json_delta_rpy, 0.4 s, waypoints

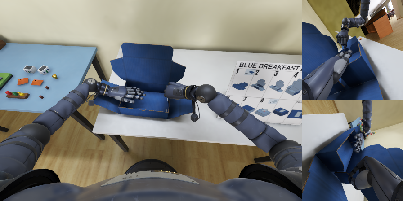R 501 -108 75, 56 1 -83, 13 99 9, 0, tips 15 39 123, 16 56 126, 6 45 63, -10 43 56, -22 42 50. L 488 112 8, -13 -45 -88, -1 89 -45, 28, tips 53 -105 74, 27 -143 97, 4 -153 102, -17 -145 97, -40 -123 85. Base. Head -1 58. Camera 117 -2 637, 53 -1 -85, -2 -100 0

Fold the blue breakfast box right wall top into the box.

{"right": {"position": {"x": -22.9, "y": -22.1, "z": 76.4}, "rotation": {"roll": 7.1, "pitch": 6.3, "yaw": -8.1}, "grip": 0.18, "thumb": {"thumb_x": -0.2, "thumb_y": -14.6, "thumb_z": 0.7}, "index": {"index_x": -1.2, "index_y": 13.7, "index_z": -0.3}, "middle": {"middle_x": 0.0, "middle_y": -1.0, "middle_z": 5.1}, "ring": {"ring_x": 0.6, "ring_y": -2.4, "ring_z": 5.9}, "little": {"little_x": 0.5, "little_y": -2.8, "little_z": 5.6}}, "left": {"position": {"x": -2.8, "y": 0.9, "z": -8.0}, "rotation": {"roll": -0.1, "pitch": 0.6, "yaw": -0.1}, "grip": 0.28, "thumb": {"thumb_x": -2.3, "thumb_y": -1.0, "thumb_z": 0.0}, "index": {"index_x": 0.0, "index_y": -0.1, "index_z": -0.1}, "middle": {"middle_x": 0.0, "middle_y": 0.0, "middle_z": -0.1}, "little": {"little_x": 0.1, "little_y": 0.0, "little_z": 0.0}}}
